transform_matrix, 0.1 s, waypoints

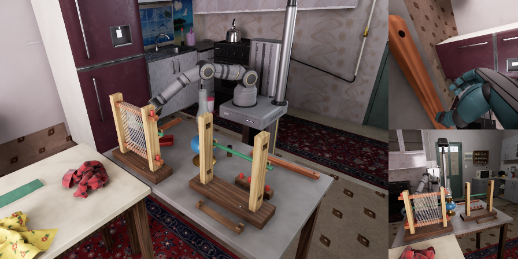R 450 -331 854, -50 0 -87, -1 -100 0, 44, tips 13 11 104, 18 67 105, 4 68 105. Base. Camera 1292 765 1532, -64 -61 -47, -67 74 -4
matrix: 0.867 -0.008 -0.498 0.450 -0.007 -1.000 0.004 -0.331 -0.498 0.000 -0.867 0.854; gripper: 0.044; thumb: 0.013 0.011 0.104; index: 0.018 0.067 0.105; middle: 0.004 0.068 0.105
base: 0.000 0.000 0.000

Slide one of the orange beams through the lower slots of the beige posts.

matrix: 0.867 0.000 -0.498 0.450 0.001 -1.000 0.001 -0.332 -0.498 -0.001 -0.867 0.833
base: 0.000 -0.001 0.000
